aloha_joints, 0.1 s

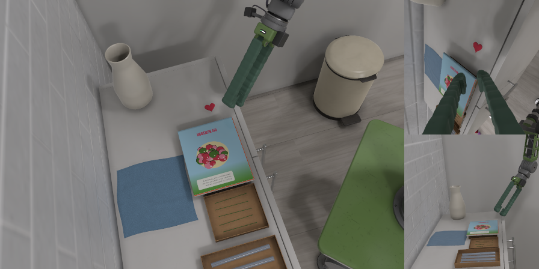R joints 15 70 93 -109 -45 115, 660 60 79, 17 65 -74, -19 -72 -67, 27. Torso joints 102. Camera 374 565 907, 32 -38 -87, -86 -50 -10
[0.268, 1.225, 1.617, -1.898, -0.790, 1.999, 0.19, 0.102]

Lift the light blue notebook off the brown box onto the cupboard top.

[0.242, 1.254, 1.628, -1.835, -0.770, 1.948, 0.19, 0.102]
